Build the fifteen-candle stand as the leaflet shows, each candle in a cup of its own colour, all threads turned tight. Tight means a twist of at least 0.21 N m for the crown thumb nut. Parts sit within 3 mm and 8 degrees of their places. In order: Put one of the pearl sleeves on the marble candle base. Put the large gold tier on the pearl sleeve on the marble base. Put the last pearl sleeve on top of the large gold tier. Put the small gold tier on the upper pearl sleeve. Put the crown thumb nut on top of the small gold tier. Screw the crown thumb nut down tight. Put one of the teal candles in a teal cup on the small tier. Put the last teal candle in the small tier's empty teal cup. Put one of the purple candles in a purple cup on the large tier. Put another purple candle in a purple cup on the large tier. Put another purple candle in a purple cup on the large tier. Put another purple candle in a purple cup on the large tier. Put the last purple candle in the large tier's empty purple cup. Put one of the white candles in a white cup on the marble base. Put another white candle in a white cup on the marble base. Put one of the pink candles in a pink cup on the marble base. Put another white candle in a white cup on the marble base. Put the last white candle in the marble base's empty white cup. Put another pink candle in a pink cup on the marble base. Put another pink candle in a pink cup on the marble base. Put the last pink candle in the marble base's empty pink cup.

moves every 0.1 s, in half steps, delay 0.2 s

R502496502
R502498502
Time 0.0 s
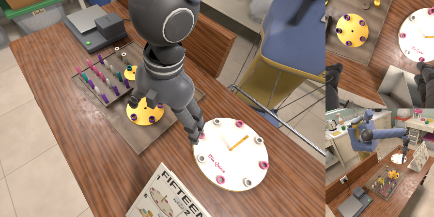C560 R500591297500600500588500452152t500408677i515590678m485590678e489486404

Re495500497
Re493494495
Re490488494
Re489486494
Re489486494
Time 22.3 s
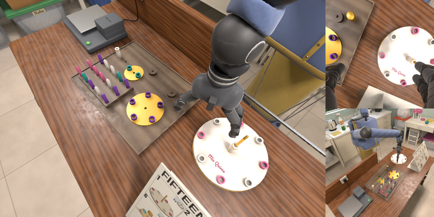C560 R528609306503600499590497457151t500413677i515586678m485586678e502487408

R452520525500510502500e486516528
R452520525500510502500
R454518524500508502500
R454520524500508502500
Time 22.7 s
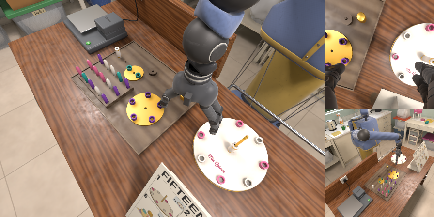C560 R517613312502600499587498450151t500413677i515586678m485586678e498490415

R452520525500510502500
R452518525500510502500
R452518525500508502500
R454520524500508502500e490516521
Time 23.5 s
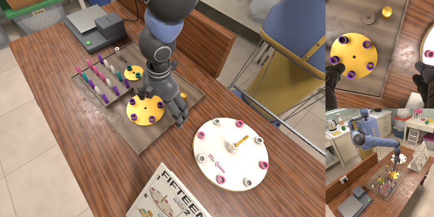C560 R495623323501600499579499439151t500413677i515586678m485586678e493497426

R454518522500510502500e490520519
R456516522500510502500e491520516
R462514521500508502500e493518514
R469512519500506502500e494514511
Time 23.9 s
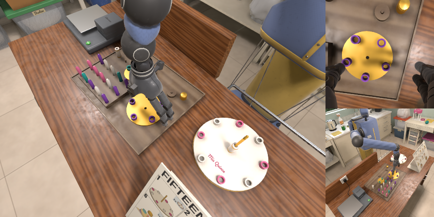C560 R484628329500600500574499433151t500413677i515586678m485586678e492500430

R478508513
R487504507500502500500
R495502503
hold
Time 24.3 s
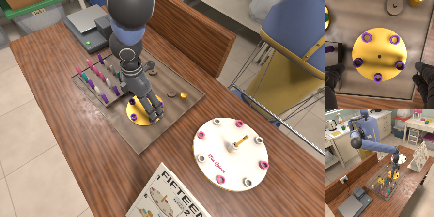C560 R478631332500600500572500431151t500413677i515586678m485586678e491502432

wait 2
R504496499
hold
R504496499
hold
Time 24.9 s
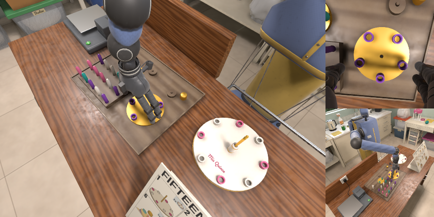C560 R477631332500600500572500430151t500413677i515586678m485586678e491502432

hold
R506516499
R508534498t500504500i500495500m500496500
R506540499t500505500m500495500
R502532500t500504500i500495500m500495500
R502518500t500503500i500495500m500495500
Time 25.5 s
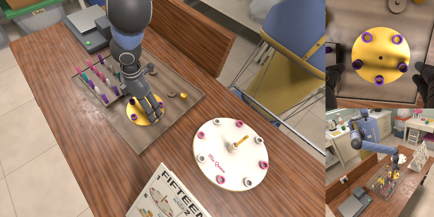C560 R478636332500600500572500430145t500415677i515583678m485583678e490506431

Rt500502500i500495500m500495500
Rt500503500i500495500m500495500
Rt500500499i500495500m500500499
Rt500503501i500497501m500498501
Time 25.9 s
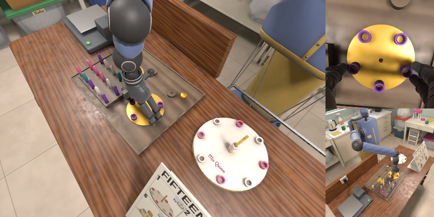C560 R478640332500600500572500430135t500419676i515575678m485576678e489508431

Rt500512503i500492502m500491502
Rt500521504i500486503m500484503
Rt500522503i500484502m500483502
Rt500523503i500484502m500482502
R504494499t500522502i500485501m500481502
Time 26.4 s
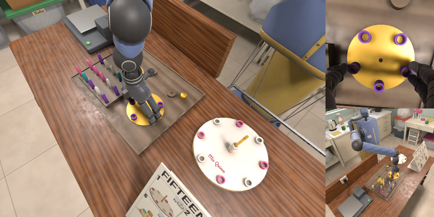C560 R478640332500600500572500430130t500421677i515572679m485575678e489508431

R504478499
R504458499e506478501
R513438493e510464500
R528426486500496500500
R549426473502492500500
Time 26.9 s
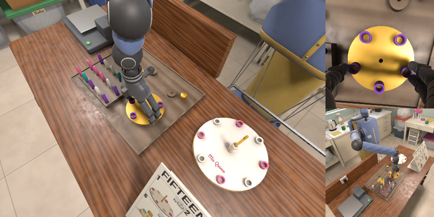C560 R478634332500600500572500430129t500422677i515571679m485575678e491503432

R568432463502488500500
R580440456502486500500e521464454
R584446453504486499500e522464450
R588452452504484499500e522470444
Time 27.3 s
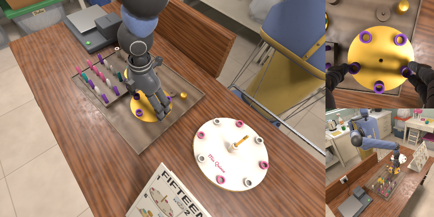C560 R489620326500600500576500435129t500422677i515571679m485575678e494494427

R587456450502484498500e522476444
R590460452502484498500e523478446
R587462450502484498500e526478441
R589462450502484498500
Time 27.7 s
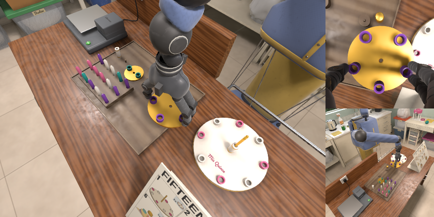C560 R508610315500600502583501445129t500422677i515571679m485575678e500487415

R592464451502484498500
R590464452502484500500
R589466450502484498500e537480435
R591468449503484497500e541478434
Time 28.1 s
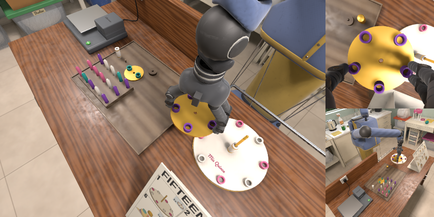C560 R527603305500600503589501455129t500422677i515571679m485575678e506482402

R593470449502484498500e540486432
R591478449502484498500e539492434
R584488453502486498500e537496436
R564502465502490498500
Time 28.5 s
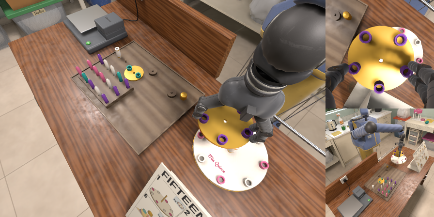C560 R547597293501600504594501466129t500422677i515571679m485575678e516477387

R538512479500494500500
R518510490500496500500
hold
R502496502500500498500
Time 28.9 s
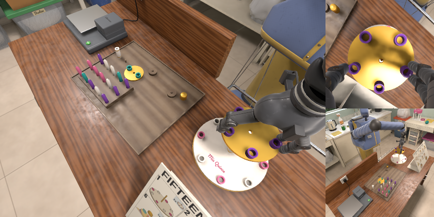C560 R558599287501600505596501473129t500422677i515571679m485575678e520478379

R502496502
R502498500
R502506498500498500500
R500514498502498500500
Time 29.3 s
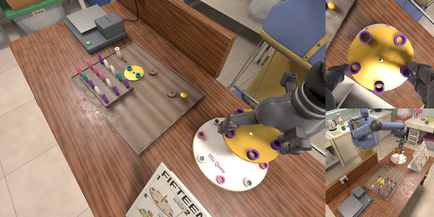C560 R558599287502600505596500473129t500422677i515571679m485575678e519479379

R500516500
R500516500
R502520500
R502528500
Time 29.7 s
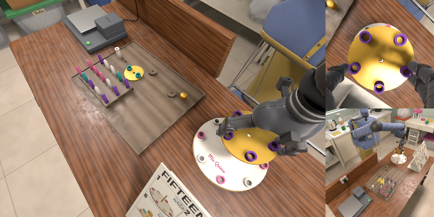C560 R558602286502600506597500474129t500422677i515571679m485575678e519481378

R504546501
R504562501e488540484
R504564499e490540484
R504556499t500522503i500488501m500480502e491538486
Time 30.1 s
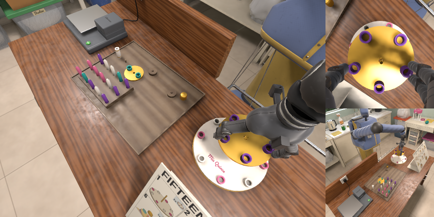C560 R558611287502600506597500474129t500422677i515571679m485575678e517488376

R502538500e492528492
R502522500e493520495
R502508500e496512499
Re498504500
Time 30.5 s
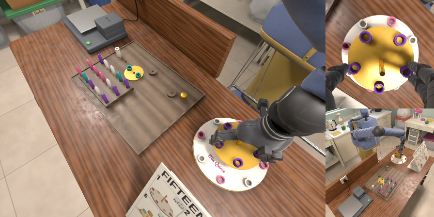C560 R558623286502600506597500474129t500422677i515571679m485575678e515494373

hold
hold
hold
hold
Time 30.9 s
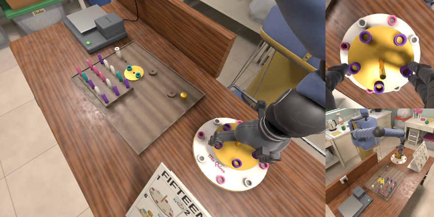C560 R558623286502600506597500474129t500422677i515571679m485575678e515494373

R502498500
R502500500
hold
hold
Rt500517503i500491501m500485502
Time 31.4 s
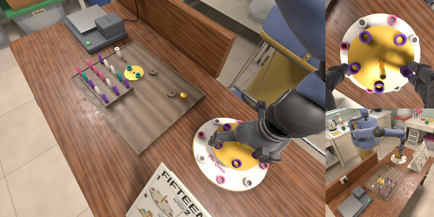C560 R558624286502600506597500474129t500422677i515571679m485575678e515494373

Rt500506501i500497500m500495501
Rt500499500i500501500m500501500
Rt500498500i500502500m500502500
R502498500t500497500i500503500m500502500
R502496500t500496500i500504500m500503500
R502492500t500493500i500512500m500507501
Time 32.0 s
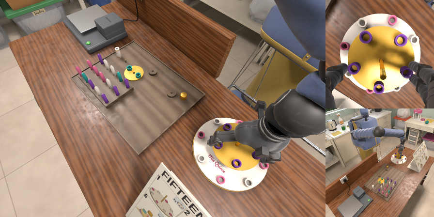C560 R558624286502600506597500474135t500419677i515574679m485579678e515494373

R502486500t500503500i500497499m500495500
R502472500t500516500i500490499m500488500
R502458502t500515500i500490500m500489500
R499440506t500510500i500489500m500489500
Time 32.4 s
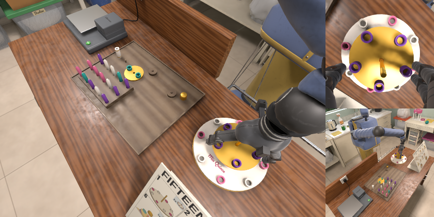C560 R557621286502600506597500474130t500422677i515573678m485575678e516492374

R494428510500500500500t500504500i500488500m500488500e504456528
R484422520500502500500t500503500i500489500m500489500e501452541
R474428530500504500500t500505499i500488500m500489500e493458551
R461448545500506500500t500508499i500488500m500488500
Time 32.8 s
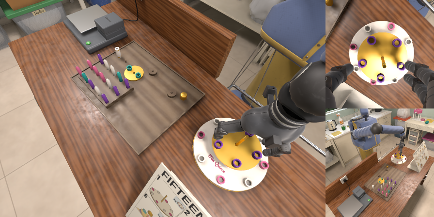C560 R555606289502600505596500474106t500432677i515560678m485562678e516483381

R449470556500506500500t500509500i500488500m500488500
R444492563500508500500t500509500i500488500m500488500
R445506565502508502500t500509500i500488500m500488500e468504567
R446512563502508502500t500509500i500488500m500488500e471506562
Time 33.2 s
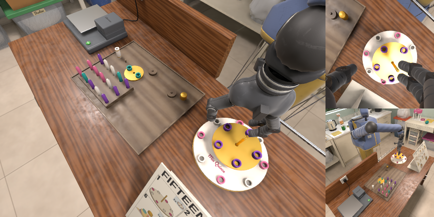C560 R545599301502600504595499469082t500442677i515546678m485548678e510479396

R448512561500508502500t500510500i500488500m500488500e470510566
R446514563500508500500t500512500i500488500m500488500e470512570
R445514565500508500500t500512500i500489500m500487500
R444512563500508502500t500512500i500494500m500494500
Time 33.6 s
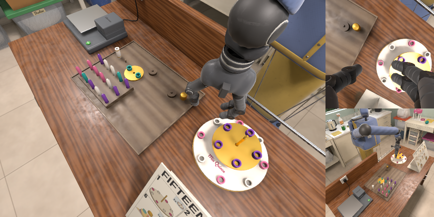C560 R532603315502600504593500463055t500454677i515531678m485533678e504480411

R446512563500506502500t500512500i500497500m500495500
R446512563500506502500t500512500e481512570
R444512563500508502500t500502499i500497499m500496499e483512571
R444512563500508502500t500506498i500492498m500492498e485514571
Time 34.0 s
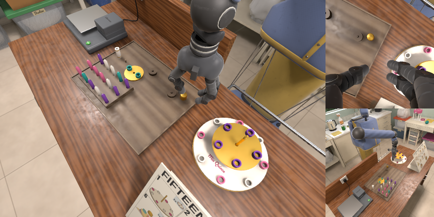C560 R520606329502600503591500458033t500470677i515525678m485525678e499483427

R444512563500508502500t500502500i500498500m500498500e487516570
R446510563500508502500t500509499i500496499m500496499e488516568
R446510563500508500500t500500501i500504501m500504501e490516568
R446512561500508500500t500500501e491518570
